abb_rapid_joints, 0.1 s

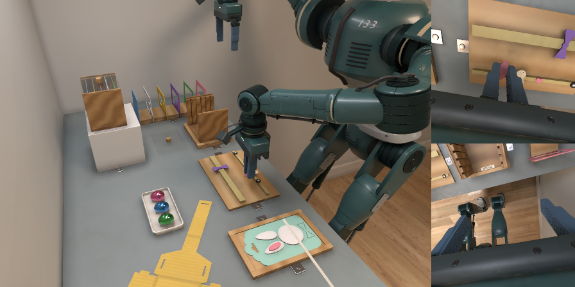R joints -28 133 44 111 -53 83 -135, 389 -245 304, 0 0 -100, 0 -100 0, 110. L joints 88 31 -102 94 -93 77 -121, 477 123 59, 1 0 -100, -7 -100 0, 12. Torso joints 372. Base. Camera 803 723 575, -30 -79 -53, -93 36 -1
T_ROB_R: MoveAbsJ [-28.0,132.9,43.8,111.3,-52.8,83.3,-134.7], vmax, fine, tool0;
T_ROB_R: g_MoveTo 110.0;
T_ROB_L: MoveAbsJ [88.4,31.4,-102.3,94.0,-92.6,76.7,-120.8], vmax, fine, tool0;
T_ROB_L: g_MoveTo 11.9;
Set_torso [371.8];
Set_base [0.0,0.0,0.0];

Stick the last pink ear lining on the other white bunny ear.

T_ROB_L: MoveAbsJ [88.4,38.0,-102.4,93.2,-92.3,76.4,-130.1], vmax, fine, tool0;
T_ROB_L: g_MoveTo 8.9;
